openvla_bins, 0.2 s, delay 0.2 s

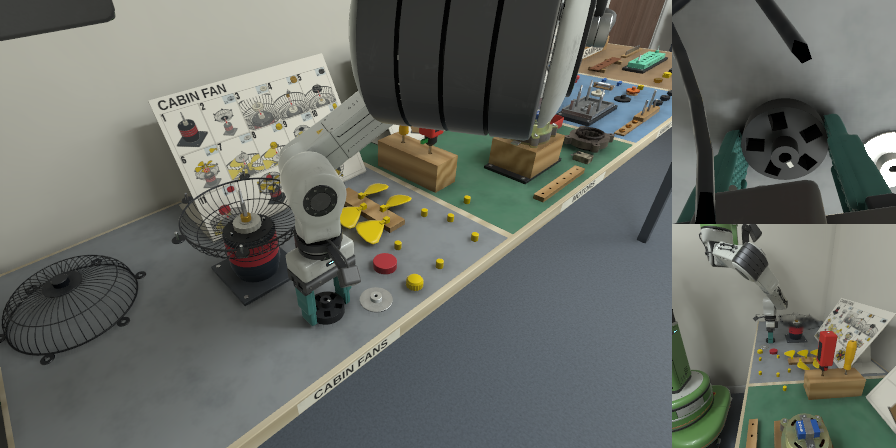R -16 132 696, 6 81 59, 77 -42 48, 59. Base. Camera 531, -7 -81 -59

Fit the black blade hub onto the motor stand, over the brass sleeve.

128 125 126 128 128 128 136 128 128 128
